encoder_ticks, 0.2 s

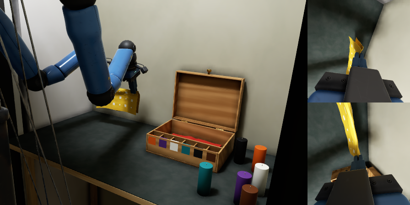R joints -12 18 107 -4 -106 -80, 570 -128 225, 31 0 -95, 95 0 31, 2. L joints -19 20 103 -6 -106 107, 571 68 225, 30 0 -95, 95 0 30, 2. Torso joints 760. Base. Camera -544 -761 527, 87 41 -27, 43 -90 4
1915,2249,3260,2006,841,1139,2,1829,2279,3215,1982,843,3263,2,760,0,0,2048

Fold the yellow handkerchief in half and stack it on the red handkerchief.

1923,2246,3264,2011,842,1134,1,1821,2281,3213,1976,842,3268,1,760,-2,-14,2047
